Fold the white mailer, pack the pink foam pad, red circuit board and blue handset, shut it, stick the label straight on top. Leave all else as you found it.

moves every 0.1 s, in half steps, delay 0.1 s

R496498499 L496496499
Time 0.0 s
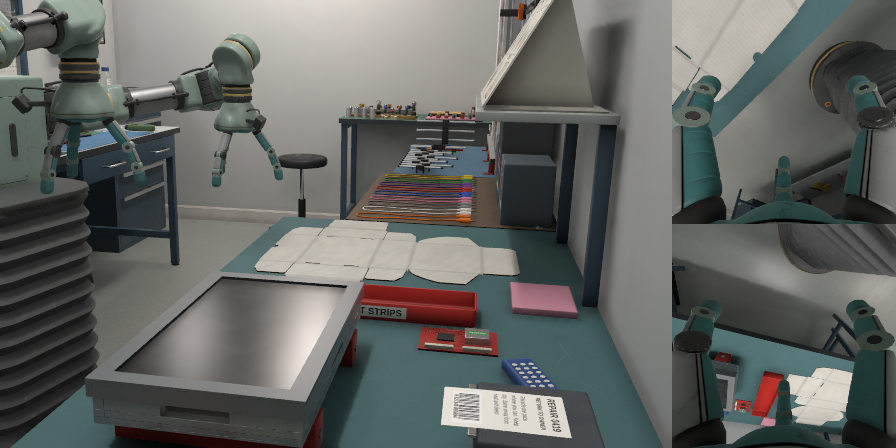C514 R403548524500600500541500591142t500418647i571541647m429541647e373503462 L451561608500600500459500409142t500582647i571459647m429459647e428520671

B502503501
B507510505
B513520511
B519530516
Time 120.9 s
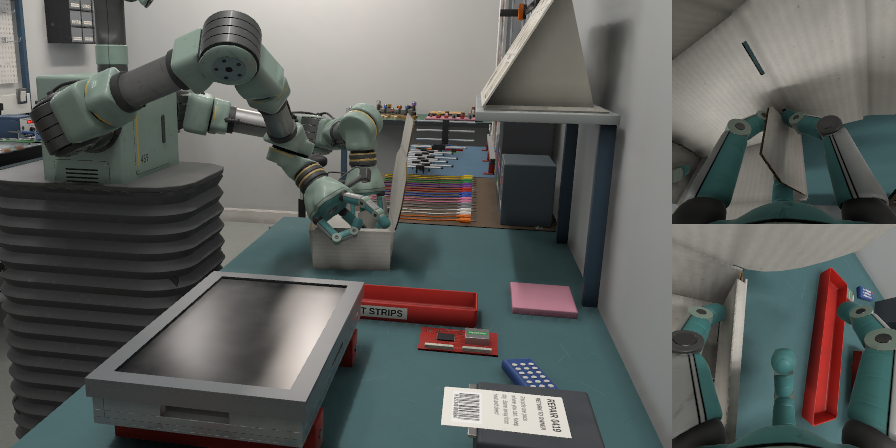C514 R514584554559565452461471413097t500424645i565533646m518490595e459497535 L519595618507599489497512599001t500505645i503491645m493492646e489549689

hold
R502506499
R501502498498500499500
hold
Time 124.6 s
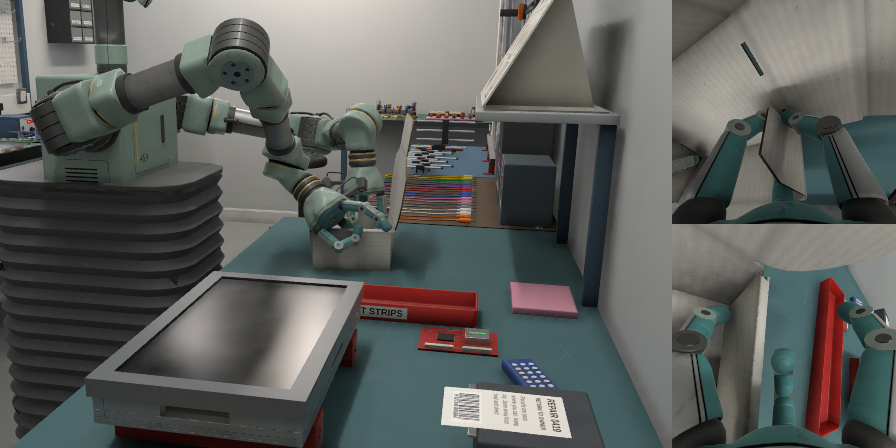C514 R515587556564559450463466413094t500428646i565533646m518490595e462500541 L519595619508599488497512599001t500505644i503491645m492492646e489550689

R503522480
R502522480491498487500
R502520480491500489500
hold
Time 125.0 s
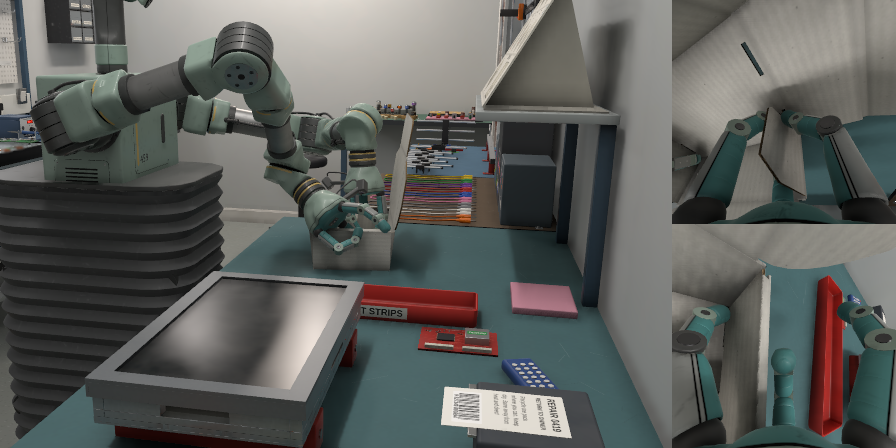C514 R515588556564556448460466415094t500428646i565533646m518490595e463501543 L519595619507599488497512599001t500505644i503491645m492492646e489550689

R503520482493496490500 L495540509
hold
hold
hold
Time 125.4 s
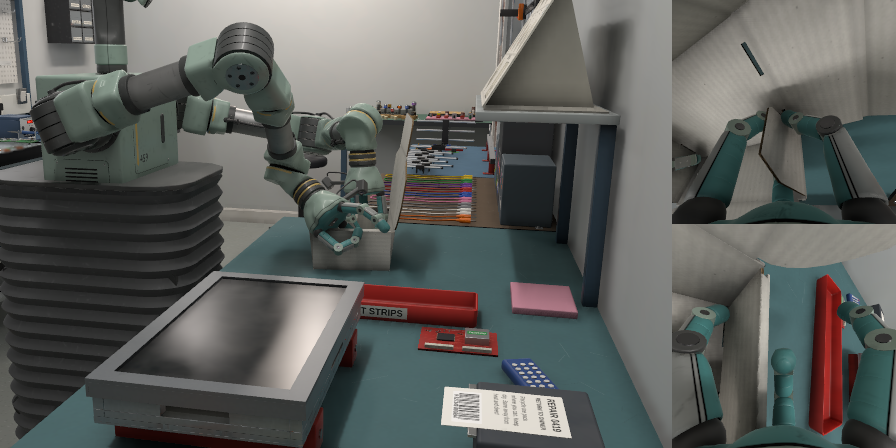C514 R515588556563556447460466415094t500427646i565533646m518490595e464502544 L519595619507599488497512599001t500505644i503491645m492492646e489550689

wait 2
R501504482501496496500
R499488481507498504500
R497476482518506509500
R493470490527514514500
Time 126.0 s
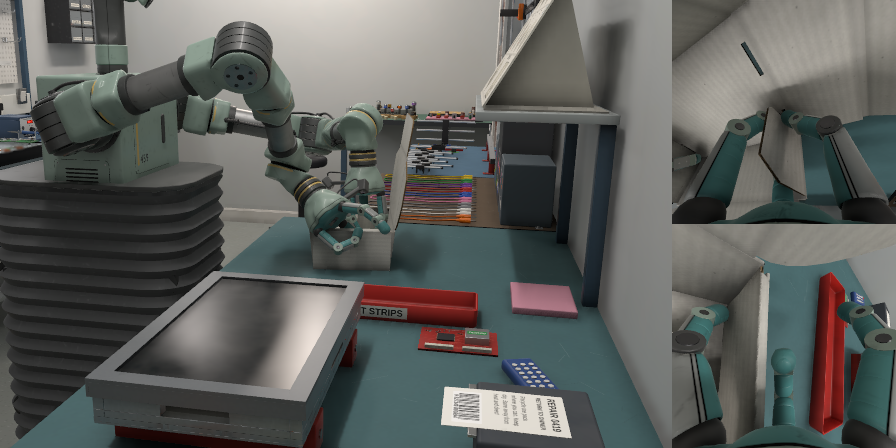C514 R515588555561560448460467415095t500426646i565533646m518490595e463501541 L519595619507599488497512599001t500505644i503491645m493492646e489549689

R490476497533522517500
R490482506530530519500
R492488508528534518500
R494492507518526511500
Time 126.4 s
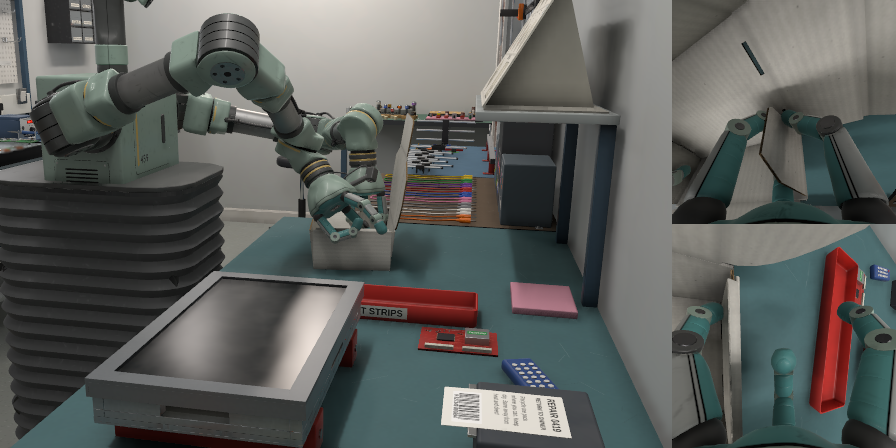C514 R513584554547575453452477415097t500423645i565533646m518490595e458498533 L519595618507599489496512599001t500505645i503491645m493492646e489549689

hold
R500496500502504501500
R502496501
hold
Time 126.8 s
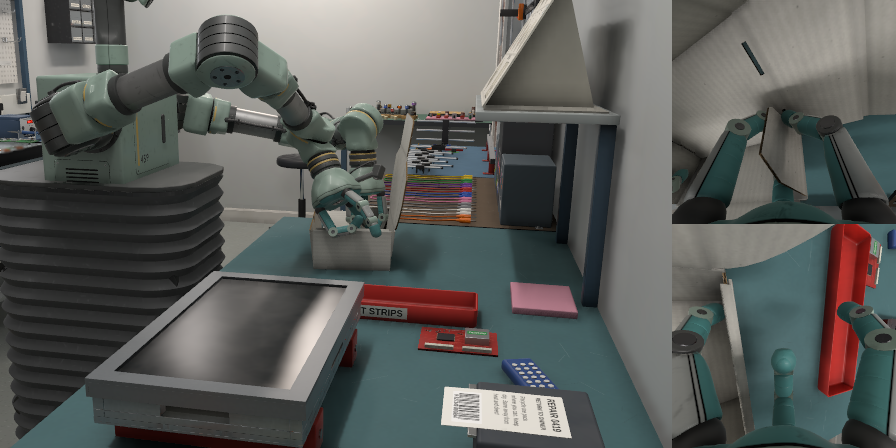C514 R512584555537581455444481420097t500424645i565533646m518490595e458499532 L519595618507599489496512599001t500505644i503491645m493492646e489549689

R499498502500500500500 L499500502500500500500
hold
R500498500
hold
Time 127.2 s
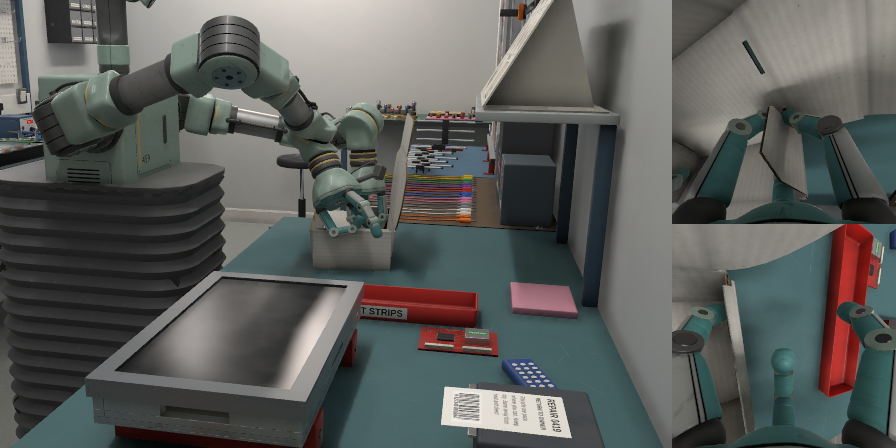C514 R512584556537581455444481419096t500425645i565533646m518490595e458499532 L519595618507599488497512599001t500506645i504492646m493493646e489549689

hold
R498496501503508503500 L494520507503500503500
R497494503509516507500 L493538510505500505500
R496492507516528511500 L493540510
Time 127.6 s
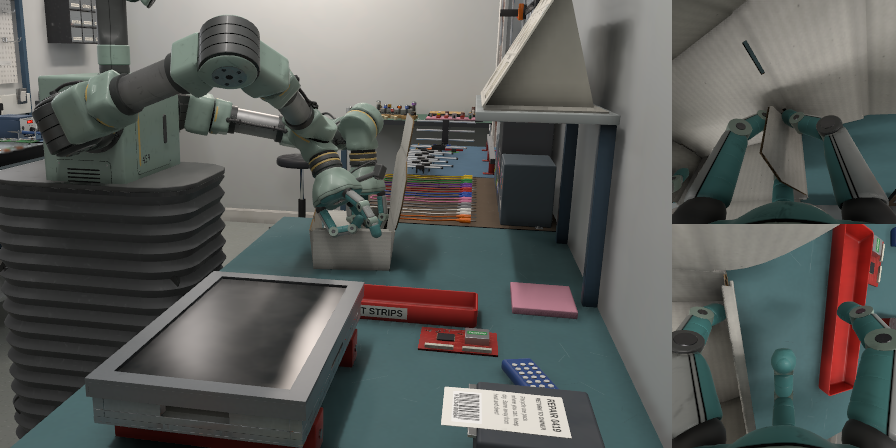C514 R512584556536582455443481420096t500425645i565533646m518490595e458498531 L519595618507599488497512599001t500506645i504492646m493493646e489549690

R493492510519536514500 L493540510505498505500
R492494514520542516500
R492492514520544518500
R491490516520546516500
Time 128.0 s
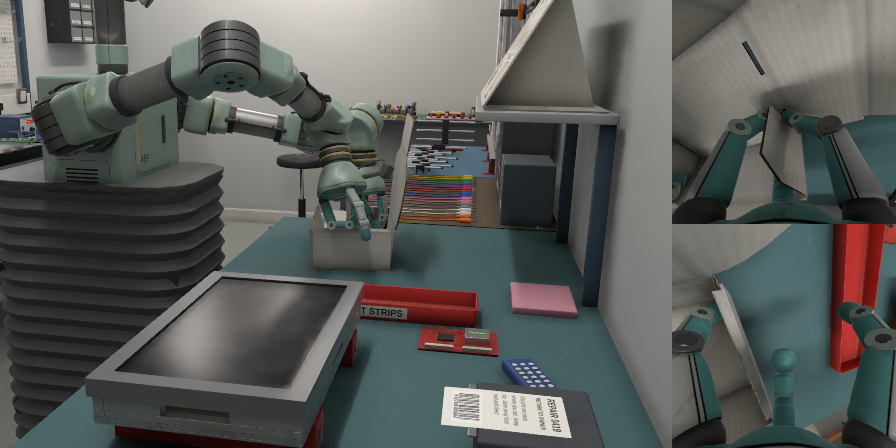C514 R509583558517590459427484433096t500425645i565533646m518490595e459500532 L519595619507599488497512599001t500505645i503491645m493492646e489549689

R491488518520546516500
R491488518519546516500
R493490519519546514500
R493494519516546509500
